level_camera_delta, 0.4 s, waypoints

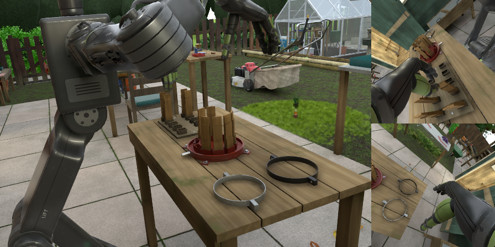R 139 99 788, 0 100 0, 92 0 39, 96, tips 15 -12 123, 21 106 124, 4 106 125, -13 107 122, -28 104 102. L -116 334 1510, 2 100 -6, -39 6 92, 17, tips 15 -31 124, 24 -63 126, 6 -63 125, -10 -41 66, -22 -39 59. Base. Camera 1286, -2 32 95, 100 8 0

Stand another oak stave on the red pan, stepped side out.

R500500500500500500500 L498547505501501501500t500500500i500500500m500500500r500500500l500500500 B500500500
